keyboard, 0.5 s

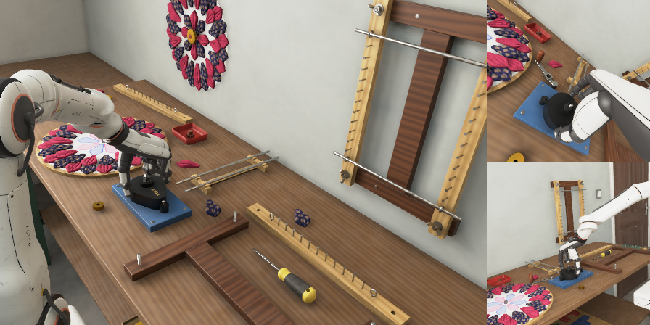R -228 664 1000, 1 100 1, 78 -1 63, 62, tips 21 10 177, 21 122 178, 9 64 89, -14 61 79, -31 60 72. Base. Camera 1524, 3 50 86, 100 -5 0

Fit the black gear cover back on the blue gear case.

> d1 r8 x15
